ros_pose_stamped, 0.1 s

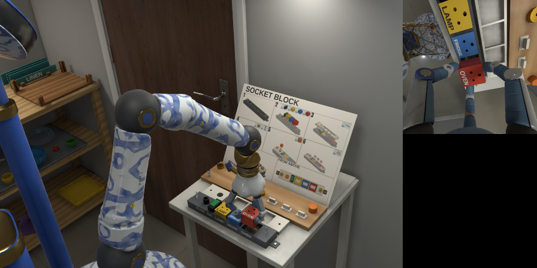R 450 31 80, 0 1 -100, 87 -49 0, 48, tips 0 -32 146, 29 17 146, -27 16 146. Base. Camera -102 -731 934, 41 75 -52, 84 -53 -10
pose: {position: {x: 0.4503, y: 0.0315, z: 0.0795}, orientation: {x: -0.863, y: -0.505, z: -0.003, w: 0.004}}
gripper: {position: 0.0484}
thumb: {thumb_x: 0.0000, thumb_y: -0.0323, thumb_z: 0.1464}
index: {index_x: 0.0286, index_y: 0.0168, index_z: 0.1463}
middle: {middle_x: -0.0268, middle_y: 0.0159, middle_z: 0.1464}
base: {forward: 0.0000, left: 0.0000, turn_left: 0.000}

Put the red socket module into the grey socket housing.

pose: {position: {x: 0.4504, y: 0.0315, z: 0.0793}, orientation: {x: -0.863, y: -0.505, z: -0.003, w: 0.004}}
gripper: {position: 0.0337}
thumb: {thumb_x: 0.0000, thumb_y: -0.0208, thumb_z: 0.1427}
index: {index_x: 0.0164, index_y: 0.0071, index_z: 0.1413}
middle: {middle_x: -0.0135, middle_y: 0.0076, middle_z: 0.1412}
base: {forward: 0.0001, left: 0.0002, turn_left: 0.000}
